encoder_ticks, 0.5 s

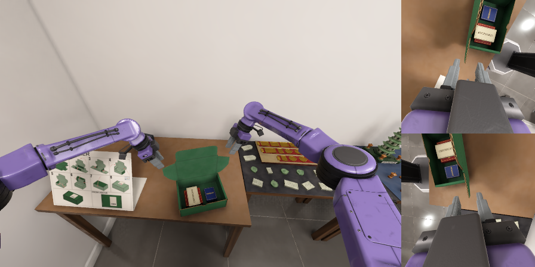R joints 98 28 72 53 -25 -95 -51, 639 -178 253, -8 36 -93, 99 17 -2, 37. L joints 106 43 66 87 -41 -74 -23, 576 157 249, 5 -36 -93, -98 -19 2, 37. Torso joints 838. Base. Camera 137 -4 765, 78 -4 -63, -5 -100 0
3161,2365,2867,2647,1763,963,1466,37,3257,2535,2798,3038,1585,1209,1784,37,838,0,0,2048

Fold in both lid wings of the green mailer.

3151,2368,2864,2656,1752,983,1446,37,3245,2530,2801,3027,1580,1217,1756,37,838,0,0,2048
